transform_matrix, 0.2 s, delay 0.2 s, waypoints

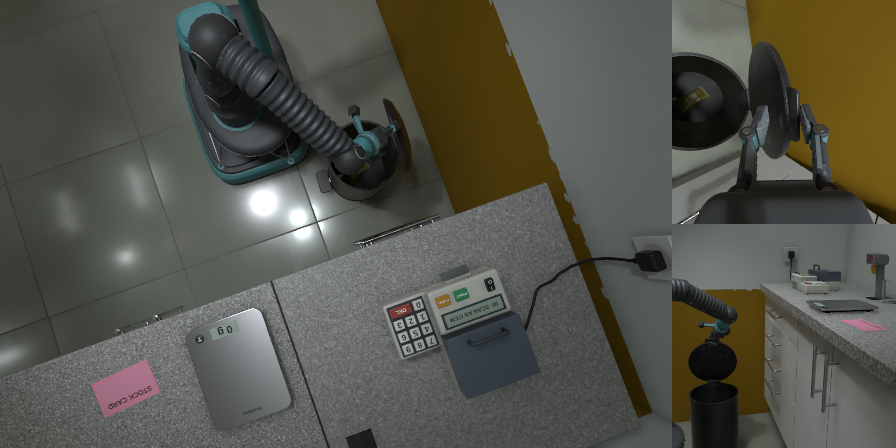R 375 412 602, -31 64 -70, 3 74 67, 41. Camera 634 150 1733, -5 3 -100, 34 94 1
matrix: -0.949 0.035 -0.314 0.375 -0.185 0.743 0.643 0.412 0.256 0.668 -0.699 0.602; gripper: 0.041

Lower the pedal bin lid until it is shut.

matrix: -0.948 0.031 -0.316 0.372 -0.196 0.725 0.660 0.324 0.250 0.688 -0.681 0.565; gripper: 0.051
